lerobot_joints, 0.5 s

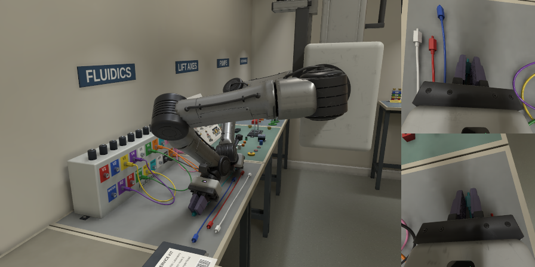R joints 82 22 -132 111 73 -107 11, 364 -247 22, -2 -82 -57, -100 2 0, 13. L joints 83 10 -133 107 72 -105 6, 387 176 22, 15 80 -58, 98 -18 0, 13. Torso joints 404. Base. Camera 52 976 494, 35 -90 -25, -93 -36 -2
{"right_j1.pos": 82.1, "right_j2.pos": 21.9, "right_j3.pos": -132.4, "right_j4.pos": 110.9, "right_j5.pos": 72.9, "right_j6.pos": -106.5, "right_j7.pos": 10.6, "right_grip.pos": 14, "left_j1.pos": 83.4, "left_j2.pos": 10.1, "left_j3.pos": -133.4, "left_j4.pos": 106.8, "left_j5.pos": 72.5, "left_j6.pos": -105.2, "left_j7.pos": 5.7, "left_grip.pos": 14, "t1.pos": 404.2, "forward.pos": 0.0, "left.pos": 0.0, "turn_left.pos": 0.0}

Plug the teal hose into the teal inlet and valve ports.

{"right_j1.pos": 89.4, "right_j2.pos": 23.6, "right_j3.pos": -133.1, "right_j4.pos": 121.1, "right_j5.pos": 68.2, "right_j6.pos": -108.2, "right_j7.pos": 6.9, "right_grip.pos": 0, "left_j1.pos": 91.6, "left_j2.pos": 11.2, "left_j3.pos": -131.8, "left_j4.pos": 114.5, "left_j5.pos": 70.7, "left_j6.pos": -105.8, "left_j7.pos": -1.0, "left_grip.pos": 0, "t1.pos": 406.0, "forward.pos": 0.0, "left.pos": 0.0, "turn_left.pos": 0.0}
